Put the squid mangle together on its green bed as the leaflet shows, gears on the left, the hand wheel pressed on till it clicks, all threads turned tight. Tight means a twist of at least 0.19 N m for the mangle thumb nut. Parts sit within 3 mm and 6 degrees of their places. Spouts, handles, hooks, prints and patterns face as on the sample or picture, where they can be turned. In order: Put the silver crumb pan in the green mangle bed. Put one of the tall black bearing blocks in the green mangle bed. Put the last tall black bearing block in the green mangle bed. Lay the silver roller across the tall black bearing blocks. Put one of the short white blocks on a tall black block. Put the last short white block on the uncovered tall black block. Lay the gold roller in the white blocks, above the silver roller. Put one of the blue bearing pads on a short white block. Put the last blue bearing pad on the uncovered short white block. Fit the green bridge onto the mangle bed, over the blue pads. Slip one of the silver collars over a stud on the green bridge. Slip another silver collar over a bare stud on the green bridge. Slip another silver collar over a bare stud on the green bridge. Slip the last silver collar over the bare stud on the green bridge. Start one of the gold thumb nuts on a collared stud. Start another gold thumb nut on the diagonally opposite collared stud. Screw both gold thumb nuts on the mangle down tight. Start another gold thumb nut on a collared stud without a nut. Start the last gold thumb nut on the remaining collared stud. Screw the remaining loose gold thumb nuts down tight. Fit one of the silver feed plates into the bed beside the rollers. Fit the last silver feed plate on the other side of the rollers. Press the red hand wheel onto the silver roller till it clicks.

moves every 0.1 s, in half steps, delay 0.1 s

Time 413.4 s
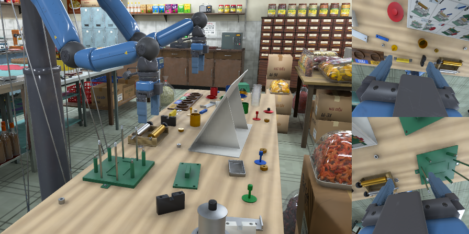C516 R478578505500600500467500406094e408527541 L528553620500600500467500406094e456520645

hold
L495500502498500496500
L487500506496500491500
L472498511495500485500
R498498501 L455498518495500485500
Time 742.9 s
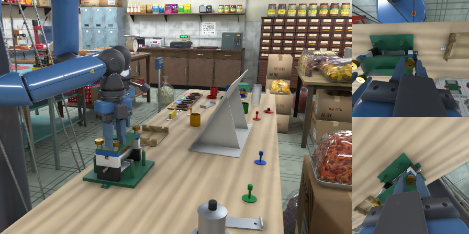C516 R458584459500600500429500430031e387536424 L456584498500600500548500588031e396536550

R500500498500492500500 L500498500500492500500
R500500498500454500500 L500500500500454500500
R500500500500414500500 L500500500500416500500
R500498500500396500500 L500500500500398500500
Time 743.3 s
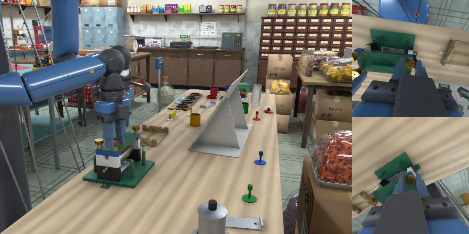C516 R458584459500600500448500415031e386535424 L456584498500600500526500597031e396536550

R500498500500392500500 L500500500500392500500
R500500500500392500500 L500500500500392500500
R500500500500392500500 L500500500500392500500
R500500500500394500500 L500498500500392500500
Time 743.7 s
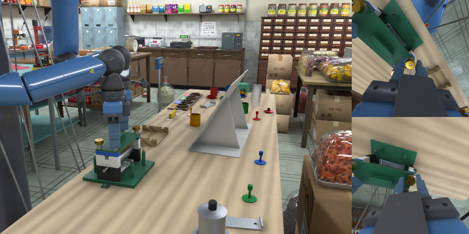C516 R458584459500600500526500403031e386535424 L456584498500600500448500586031e396536550

R500500500500394500500 L500498500500392500500
R500500500500392500500 L500500500500392500500
R500498500500392500500 L500500500500392500500
R500498500500392500500 L498500500500392500500
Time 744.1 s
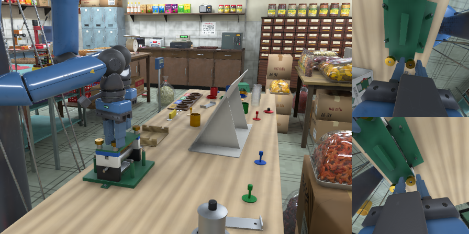C516 R458584459500600500588501452031e387536424 L456584498500600499402500521031e396536550

R500500500500392498500 L498500500500392502500
R500500500500392498500 L500500500500392502500
R500500500500392500500 L500500500500394500500
R500500500500392500500 L500500500500394500500
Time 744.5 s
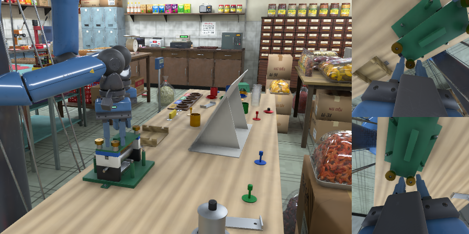C516 R458584459500600500595500531031e386535424 L456584498500600500418500443031e396536550

R500500500500392500500 L500498500500392500500
R500500500500392500500 L500498500500392500500
R500500500500400500500 L500500500500400500500
R500500500500438500500 L500500500500438500500
